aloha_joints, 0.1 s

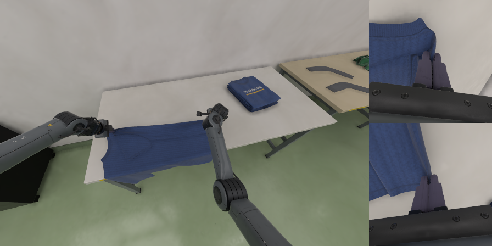R joints 43 -15 3 61 40 -72 45, 725 -158 874, 46 6 -89, 88 12 46, 4. L joints 94 55 -118 79 -43 -9 32, 639 453 875, 47 7 -88, 87 12 47, 6. Torso joints 395. Base. Head 0 54. Camera 233 0 1519, 58 0 -81, 0 -100 0
[1.645, 0.968, -2.060, 1.381, -0.745, -0.153, 0.562, 0.06, 0.742, -0.265, 0.051, 1.067, 0.704, -1.252, 0.791, 0.04, 0.395, 0.000, 0.000, 0.000, 0.001, 0.949]

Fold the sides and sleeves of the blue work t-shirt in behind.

[1.656, 0.974, -2.055, 1.389, -0.759, -0.155, 0.562, 0.08, 0.745, -0.260, 0.038, 1.078, 0.716, -1.268, 0.789, 0.01, 0.390, 0.000, 0.000, 0.000, 0.000, 0.949]
